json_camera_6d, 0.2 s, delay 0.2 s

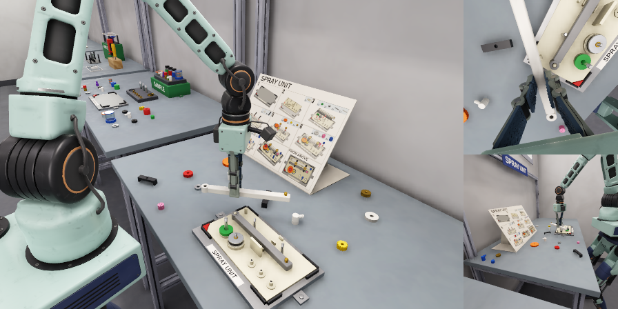R 10 84 763, 0 88 47, -22 46 -86, 17. Base. Camera 525, -1 -88 -47
{"arm": {"position": [0.010, 0.084, 0.763], "rotation": [0.976, 0.098, -0.192, -0.216, 0.457, -0.863], "gripper": 0.017}, "base": [0.000, 0.000, 0.000]}

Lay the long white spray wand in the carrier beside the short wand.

{"arm": {"position": [0.067, 0.115, 0.706], "rotation": [0.648, 0.348, -0.677, -0.761, 0.305, -0.572], "gripper": 0.000}, "base": [0.000, 0.000, 0.000]}
